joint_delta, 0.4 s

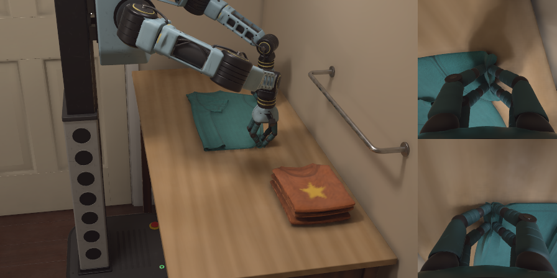R joints 71 31 -103 82 -105 65 57, 481 -145 795, 0 0 -100, -100 2 0, 0, tips 18 0 130, 19 16 130, -19 15 130, -19 -1 130. L joints 72 17 -104 51 -92 64 3, 565 147 796, 0 0 -100, 83 -55 0, 0, tips 18 8 131, 19 -8 131, -19 -3 131, -19 12 130. Torso joints 751. Base. Camera -23 -1632 1732, 18 84 -52, 98 -19 3

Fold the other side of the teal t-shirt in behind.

R497504497507496497505500t500522484i500466479m500466479r500532475 L499508498512498498505500t500476485i500536474m500532475r500466478 B500500500
